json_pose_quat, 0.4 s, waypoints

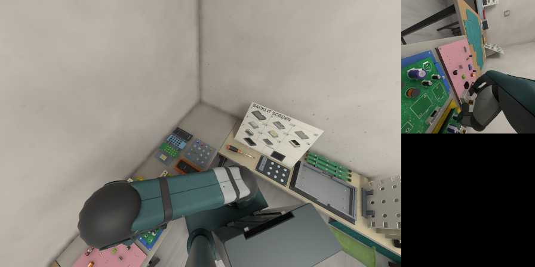R 84 481 882, 47 35 -81, -60 80 0, 11, tips 18 28 107, 18 64 108, 6 45 62. Base. Camera 6 150 1684, 51 -18 -84, -32 -95 0
{"arm": {"position": [0.084, 0.481, 0.882], "rotation": [0.290, -0.300, 0.904, 0.096], "gripper": 0.011, "thumb": [0.018, 0.028, 0.107], "index": [0.018, 0.064, 0.108], "middle": [0.006, 0.045, 0.062]}, "base": [0.000, 0.000, 0.000]}

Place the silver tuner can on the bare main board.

{"arm": {"position": [0.070, 0.464, 0.850], "rotation": [0.289, -0.312, 0.900, 0.100], "gripper": 0.000, "thumb": [0.017, 0.031, 0.105], "index": [0.019, 0.059, 0.105]}, "base": [0.000, 0.000, -0.001]}
